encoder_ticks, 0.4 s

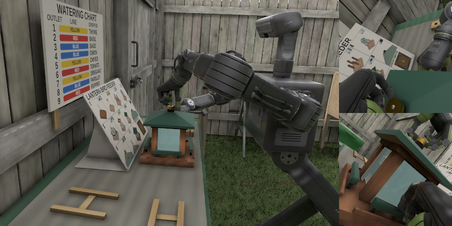R joints 38 67 -54 121 114 -23 -50, 409 -111 868, 23 53 -81, 33 74 58, 24, tips 16 20 107, 16 75 107, 6 43 74, -10 41 66, -21 39 60. L joints 115 33 -94 113 92 -58 35, 421 -6 1021, 1 -2 -100, -64 77 -2, 14, tips 17 -27 107, 17 -66 108, 6 -45 63, -10 -43 56, -22 -41 51. Torso joints 330. Base. Camera 415 971 1271, 1 -97 -26, -100 -2 4
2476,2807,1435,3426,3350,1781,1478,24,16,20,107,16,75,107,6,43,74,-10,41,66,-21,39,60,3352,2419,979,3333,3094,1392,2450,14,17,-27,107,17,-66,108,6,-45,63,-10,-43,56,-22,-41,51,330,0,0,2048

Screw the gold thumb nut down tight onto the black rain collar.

2475,2804,1425,3420,3338,1777,1479,10,16,20,107,17,65,107,6,43,74,-10,41,66,-21,40,60,3195,2389,1119,3143,3390,1276,1747,0,16,-30,105,19,-58,105,6,-45,63,-10,-43,56,-21,-41,51,330,0,0,2048
